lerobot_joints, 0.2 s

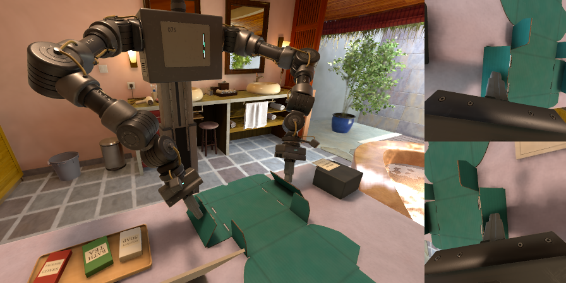R joints 72 32 -114 84 -25 -15 -49, 590 -177 55, 36 34 -87, 13 -94 -31, 0. L joints 72 32 -114 84 -25 -13 -50, 593 185 55, 35 -34 -87, -14 -94 31, 0. Torso joints 870. Base. Camera 983 -332 455, -82 43 -39, 47 88 -1
{"right_j1.pos": 71.8, "right_j2.pos": 31.8, "right_j3.pos": -114.0, "right_j4.pos": 84.5, "right_j5.pos": -25.0, "right_j6.pos": -15.0, "right_j7.pos": -48.8, "right_grip.pos": 0, "left_j1.pos": 72.1, "left_j2.pos": 32.4, "left_j3.pos": -114.3, "left_j4.pos": 83.8, "left_j5.pos": -24.9, "left_j6.pos": -13.4, "left_j7.pos": -50.0, "left_grip.pos": 0, "t1.pos": 870.0, "forward.pos": 0.0, "left.pos": 0.0, "turn_left.pos": 0.0}

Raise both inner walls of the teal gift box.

{"right_j1.pos": 70.5, "right_j2.pos": 28.1, "right_j3.pos": -115.1, "right_j4.pos": 81.8, "right_j5.pos": -23.6, "right_j6.pos": -15.7, "right_j7.pos": -47.7, "right_grip.pos": 0, "left_j1.pos": 70.2, "left_j2.pos": 29.0, "left_j3.pos": -114.0, "left_j4.pos": 81.1, "left_j5.pos": -24.2, "left_j6.pos": -14.3, "left_j7.pos": -49.6, "left_grip.pos": 0, "t1.pos": 870.0, "forward.pos": -0.1, "left.pos": 0.0, "turn_left.pos": 0.0}
